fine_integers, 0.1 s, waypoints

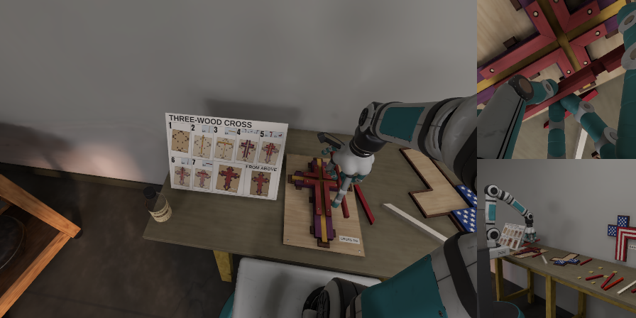R 442 -47 113, 9 0 -100, 12 -99 1, 7, tips 0 -11 146, 89 -29 145, 7 10 146, -7 10 146, -89 -29 145. Base. Camera 14 198 705, 60 9 -80, 15 -99 0
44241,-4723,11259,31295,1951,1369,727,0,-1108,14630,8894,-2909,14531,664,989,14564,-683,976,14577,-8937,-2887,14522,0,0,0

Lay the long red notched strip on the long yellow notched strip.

42614,-1606,6223,31693,48,-77,0,0,1012,13233,8953,-2935,14505,62,-600,13568,-60,-700,13484,-8955,-2934,14515,14,66,0
